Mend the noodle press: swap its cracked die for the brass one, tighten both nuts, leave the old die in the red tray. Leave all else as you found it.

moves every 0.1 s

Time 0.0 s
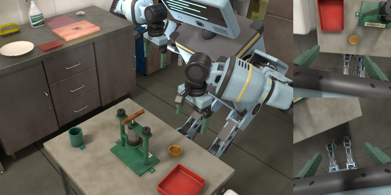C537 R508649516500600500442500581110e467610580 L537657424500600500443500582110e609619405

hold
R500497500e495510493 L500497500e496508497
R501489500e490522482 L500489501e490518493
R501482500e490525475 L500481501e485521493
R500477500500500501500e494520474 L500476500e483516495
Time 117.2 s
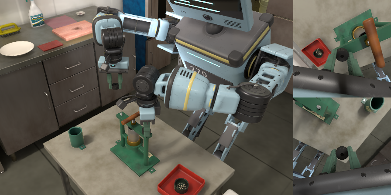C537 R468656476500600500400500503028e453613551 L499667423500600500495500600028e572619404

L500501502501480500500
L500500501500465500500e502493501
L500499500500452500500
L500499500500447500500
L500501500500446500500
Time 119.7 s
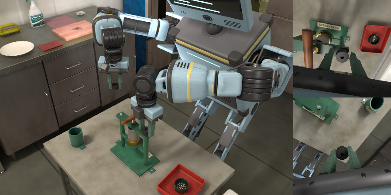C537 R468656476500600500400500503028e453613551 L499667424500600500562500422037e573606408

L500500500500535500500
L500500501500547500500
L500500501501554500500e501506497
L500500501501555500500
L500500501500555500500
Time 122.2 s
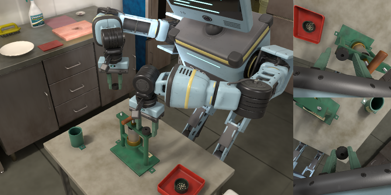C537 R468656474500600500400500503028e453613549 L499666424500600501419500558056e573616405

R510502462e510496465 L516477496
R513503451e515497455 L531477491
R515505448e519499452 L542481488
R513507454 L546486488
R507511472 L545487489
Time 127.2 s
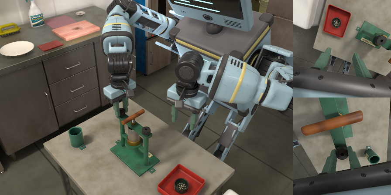C537 R475667447500600499426499433028e473592523 L529651416500600500419500558056e601610394

R500502501501551500500e513488495
R500502501501532500500
hold
hold
R500502501500500499500
hold
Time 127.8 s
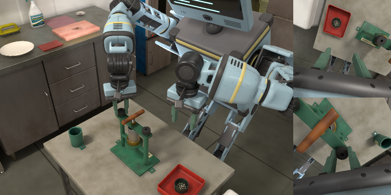C537 R475667447500600499403500475028e476589522 L529651416500600500419500558056e601610394

hold
R500502501501491500513
R500502501501480500500
R500501500500464499500e485516504
R500500500500451499500
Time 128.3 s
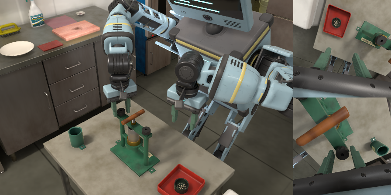C537 R475667448500600500410500456041e474592522 L529651416500600500419500558056e601610394

R499500500500445499500
R500500500500444500500
R500500499500444500500
R500500500500444500500
R500500500500444500500
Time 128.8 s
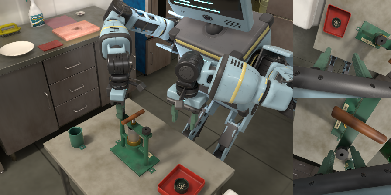C537 R475667448500600500501500400041e468600524 L529651416500600500419500558056e601610394

R500500500500444500500
R500500500501444500500
R501500500501444499500e497507500
R501501500500444499500
R500500500500444500500
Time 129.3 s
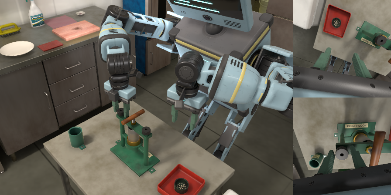C537 R476667448500600500587500450041e465605524 L529651416500600500419500558056e601610394

R499500500500443500500
R500500500500444499500
R500501500500444499500
R500500500500444500500e498506499
R500500500500444500500
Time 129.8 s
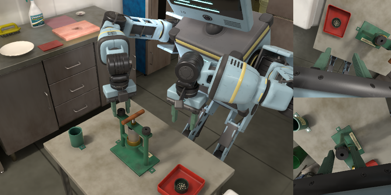C537 R475667448500600500587500550041e463610524 L529651416500600500419500558056e601610394

R501500500500444500500
R500500500501444499500
R500500500501443500500e499505500
R500500500500443500500
R500500500500444499500
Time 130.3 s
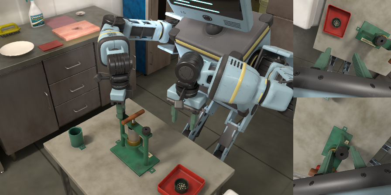C537 R475667448500600500510500599041e462614524 L529651416500600500419500558056e601610394

R500500500500444499500
R500500500500444500500e499504499
R500500500500444500500
R500500500501444500500
R500501500501444500500
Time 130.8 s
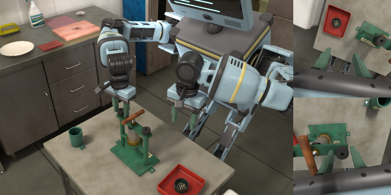C537 R475667448500600500420500559041e461617524 L529651416500600500419500558056e601610394

R500500500500448499500
R500500500500467499500
R500500500500488500500
hold
hold
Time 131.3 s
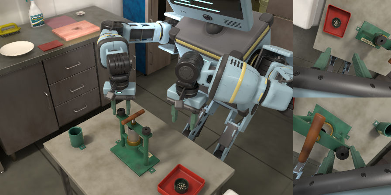C537 R475667448500600500400500503041e461619523 L529651416500600500419500558056e601610394

R500500500500509500460e501496500
R500500500500520500500
R500500500500536500500
R501499500500549500500
R500499500500555501500e502492500
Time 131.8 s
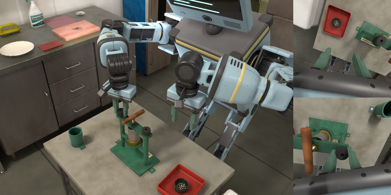C537 R475667448500600500409500541027e461618524 L529651416500600500419500558056e601610394

R500499500500556501500
R500499500500556501500
R500499500500556501500
R500499500500556501500
R500499500500556501500e503489500
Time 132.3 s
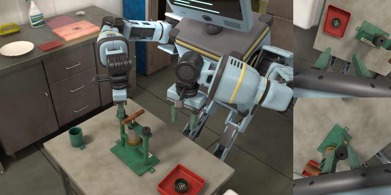C537 R475667448501600500499500600027e462615524 L529651416500600500419500558056e601610394

R500499500500556501500
R500499500501556501500
R500499500501556501500
R500499500501556501500
R500499500501557501500e505489497
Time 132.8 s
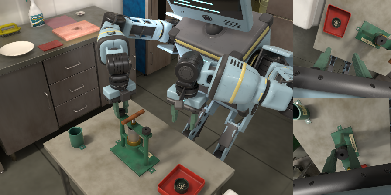C537 R475667448501600499586500551027e462611525 L529651416500600500419500558056e601610394

R500499500501557501500
R500499500501556501500
R500499500502556501500
R500499500502556501500
R500499500501556500500e507488496
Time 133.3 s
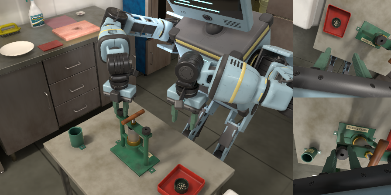C537 R475667447500600499588499452027e464606525 L529651416500600500419500558056e601610394

R500499500501556500500
R500499500501556500500
R500499500501556500500
R500499500501557500500
R500499500501557500500e509487497
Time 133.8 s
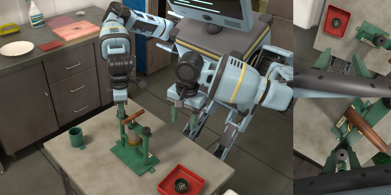C537 R475667448500600499502499400027e467600524 L529651416500600500419500558056e601610394

R500499500501556500500
R500499500501556500500
R500498500500556500500
R500498500500556500500
R500498500500552500500e511487497
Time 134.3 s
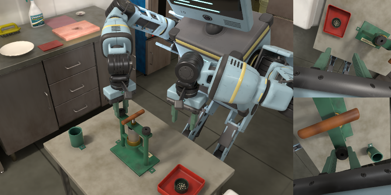C537 R475667448500600500421500439027e472594523 L529651416500600500419500558056e601610394

R500498500500533500500
R500498500500513500500
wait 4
R500497500
hold
hold
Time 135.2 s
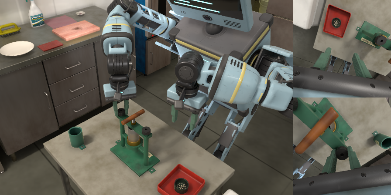C537 R475668448500600500403500475027e474592522 L529651416500600500419500558056e601610394

R500497500500491500513
R500497500500480500500
R500499500500464499500
R500501500501451499500
R500501500501445500500
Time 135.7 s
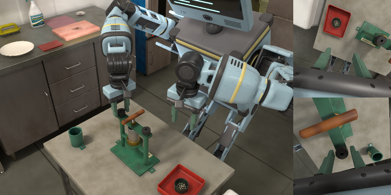C537 R475667447500600500427500432040e471595523 L529651416500600500419500558056e601610394

R500501500500444500500
R500501501500444500500
R500500501500444500500e494509501
R500500500500444499500
R500500500501444499500
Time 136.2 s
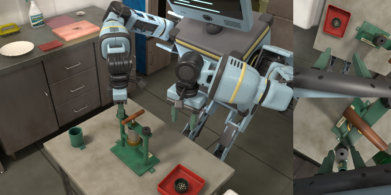C537 R475667448500600500522500402040e467601524 L529651416500600500419500558056e601610394

R500501500500444500500
R500500500500444500500
R500500500500444500500e497507499
R500500500500444500500
R500500500500444499500
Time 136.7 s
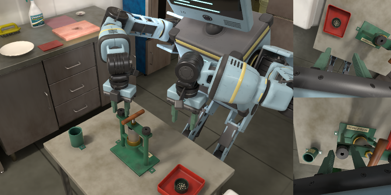C537 R475667448500600500595500469040e464606524 L529651416500600500419500558056e601610394

R500500500500444499500
R500501500500444500500
R500500500500444500500e498506499
R501500500501444500500
R501500500500444500500
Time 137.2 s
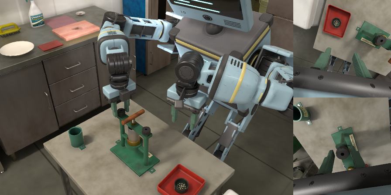C537 R475667448500600500581500558040e463611524 L529651416500600500419500558056e601610394

R500501500500443499500
R499500500500444499500e499504498
R500500500501444500500
R501500500500444500500
R500501500500444500500
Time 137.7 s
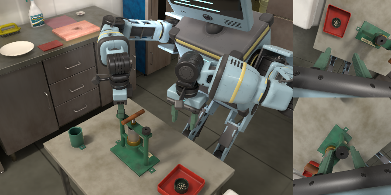C537 R475667448500600500480500598040e462615524 L529651416500600500419500558056e601610394

R499500500500444499500
R500500500501444500500
R500500500500444500500e500502498
R500500500500443500500
R500500500500447499500
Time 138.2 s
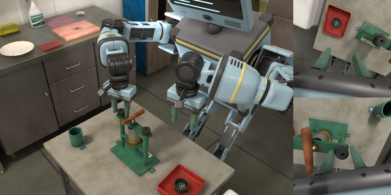C537 R475667447500600500405500532040e461617524 L529651416500600500419500558056e601610394

R500500500501467500500
R500500500501488500500
R500500500500498500500
R500500500
R500500500500502500460
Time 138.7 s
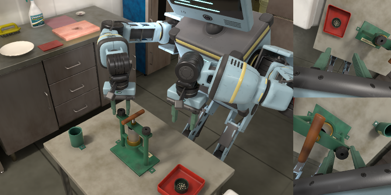C537 R475667448500600500400500502040e461618523 L529651416500600500419500558056e601610394

R500500500500509500500
R500500500500520500500
R500500500500535501500
R500500500500549501500
R500500500500555501500e502492500
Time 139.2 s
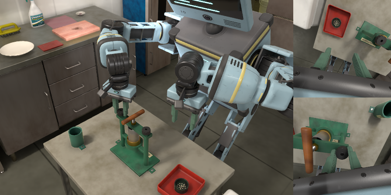C537 R475667448501600500413501550028e461618523 L529651416500600500419500558056e601610394

R500500500500556501500
R500500500500556501500
R500500500500556502500
R500500500500556502500e502492500
R500500500500556502500
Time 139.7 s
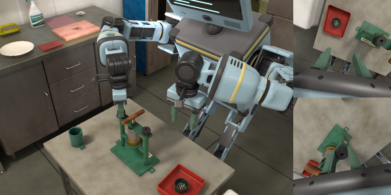C537 R475667448501600500499500600028e461615524 L529651416500600500419500558056e601610394

R500500500501556502500
R500500500501556502500e504491498
R500500500501557502500
R500500500501557501500
R500500500501556501500e505489497
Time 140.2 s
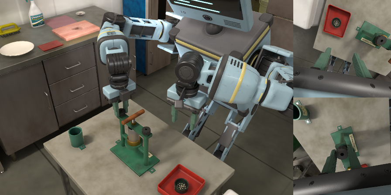C537 R475667448501600499586500551028e462611525 L529651416500600500419500558056e601610394

R500500500502556501500
R500500500502556501500
R500499500502556501500
R500499500502556500500
R500499500502556500500e507489497
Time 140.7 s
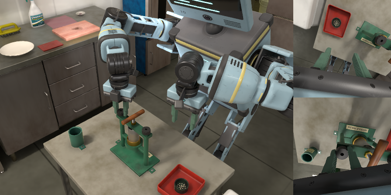C537 R475667448500600499588499452028e464606525 L529651416500600500419500558056e601610394

R500499500502556500500
R500499500501557500500
R500499500501557500500
R500499500501556500500
R500499500501556499500e508488497
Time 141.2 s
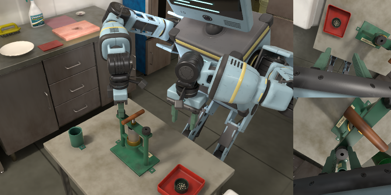C537 R475667448500600499502499400028e467601524 L529651416500600500419500558056e601610394

R500499500501556499500
R500499500500556500500
R500499500500556500500
R500499500500556500500
R500499500500553500500
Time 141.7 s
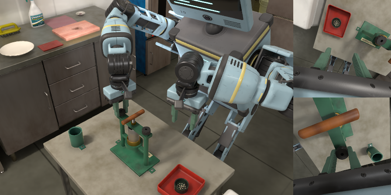C537 R475667448500600500421500439028e471595523 L529651416500600500419500558056e601610394

R500499500500533500500
R500499500500512500500
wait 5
R500500500
hold
hold
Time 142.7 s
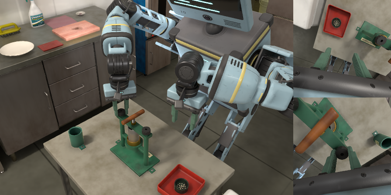C537 R475667448500600500403500475028e473593522 L529651416500600500419500558056e601610394

R500500500500491500513
R500500500500480500500
R500500500500465499500e496505501
R500501500500453499500
R500500500500447500500
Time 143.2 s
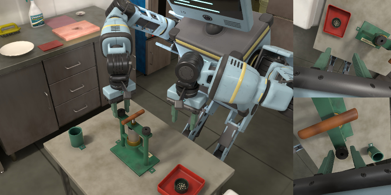C537 R475667447501600500426500433041e471596523 L529651416500600500419500558056e601610394

R500500500500446500500
R500501500500446500500
R500501500500445500500
R500500501500445500500
R500500500501446500500
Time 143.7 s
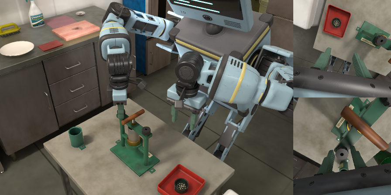C537 R475667447500600500508500400041e466602524 L529651416500600500419500558056e601610394

R500500500501446500500e497507500
R500501500500445499500
R500500500500445499500
R500500500500446500500
R500500500500446500500
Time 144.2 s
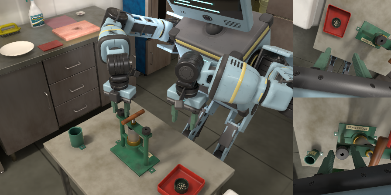C537 R475667447500600500593500463041e464607524 L529651416500600500419500558056e601610394

R500500500500445500500e497507500
R500500500500445499500
R500500500501446499500
R500501500500446500500
R500500499500449500500e499504500
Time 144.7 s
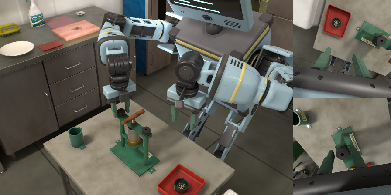C537 R475667448500600500586500550041e462612524 L529651416500600500419500558056e601610394

R500500500500468500500
R500499500500488500500
R500500500
hold
hold
hold
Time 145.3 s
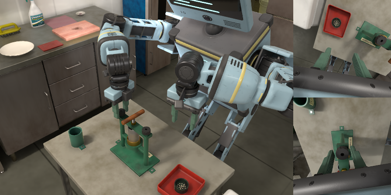C537 R475667447500600500561500580041e462612524 L529651416500600500419500558056e601610394

hold
R500501500
hold
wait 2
R500500500500509500460
R500500500500520500500
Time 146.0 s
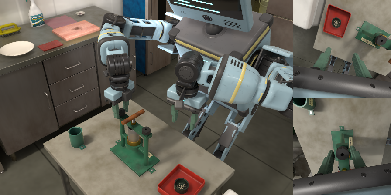C537 R475668447500600500562500579040e462612524 L529651416500600500419500558056e601610394

R500500500500535500500
R500500500500548500500
R500500500500553501500e503491500
R500500500500554501500
R500500500500555501500
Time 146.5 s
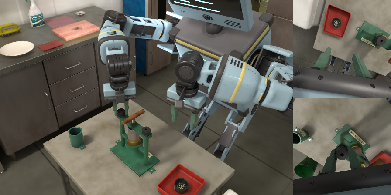C537 R475668448501600500600499503028e463609524 L529651416500600500419500558056e601610394

R500499500500555501500e504490500
R500499500500555501500
R500499500500555501500
R500499500500555501500
R500499500501555501500e507488498
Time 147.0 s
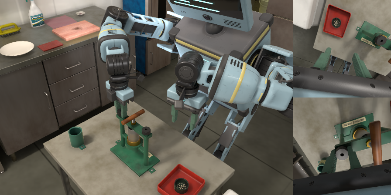C537 R475668448501600500564499423028e465605524 L529651416500600500419500558056e601610394

R500499500501556501500
R500499500501556501500
R500499500501552501500
R500499500501545501500
R500499500501529501500
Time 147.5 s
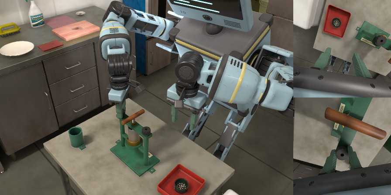C537 R475668448500600500477500403029e468600524 L529651416500600500419500558056e601610394

R499499500500514500500
hold
R499499500500504500500
R499499500500503500527
hold
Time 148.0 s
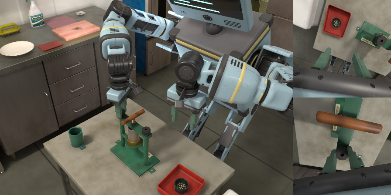C537 R475668447500600500462500408032e468599524 L529651416500600500419500558056e601610394

hold
hold
R501499500
R501491500
R500482502e504490502
